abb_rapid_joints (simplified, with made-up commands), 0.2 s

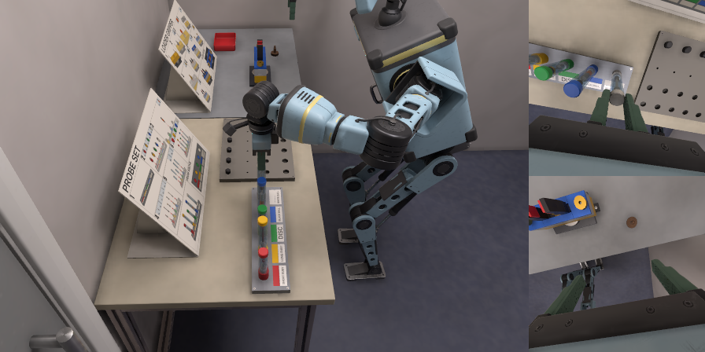R joints 23 110 20 113 115 -96 29, 380 -441 218, 0 0 -100, 0 -100 0, 110. L joints 142 61 -108 95 -78 93 -147, 511 388 146, 0 0 -100, 0 -100 0, 24. Torso joints 404. Base. Camera 516 1237 935, -1 -71 -70, -100 2 0
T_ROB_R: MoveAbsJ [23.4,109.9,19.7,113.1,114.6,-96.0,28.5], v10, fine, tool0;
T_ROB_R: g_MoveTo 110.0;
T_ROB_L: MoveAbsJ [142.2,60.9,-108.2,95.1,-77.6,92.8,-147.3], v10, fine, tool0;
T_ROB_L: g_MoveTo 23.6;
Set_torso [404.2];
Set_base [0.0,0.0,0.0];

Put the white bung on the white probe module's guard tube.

T_ROB_L: MoveAbsJ [142.2,61.0,-108.3,95.2,-77.7,92.7,-147.2], v10, fine, tool0;
T_ROB_L: g_MoveTo 37.6;
Set_base [0.0,0.1,0.0];
